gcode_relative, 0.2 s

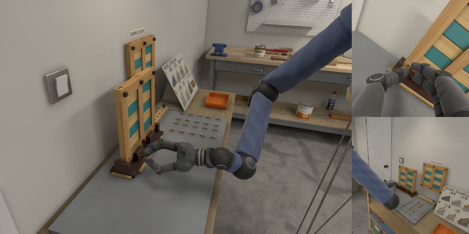R 766 -5 103, 99 8 -15, 15 -84 52, 5, tips 0 -15 177, 15 11 177, -15 15 178. Base. Camera 492 643 637, 23 -85 -46, -96 -28 4

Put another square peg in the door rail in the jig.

G91 G1 X13.8 Y5.1 Z-9.3 A0.9 B-0.8 C-0.7 S2.7
M100 (base) 0.0 -0.1 0.0
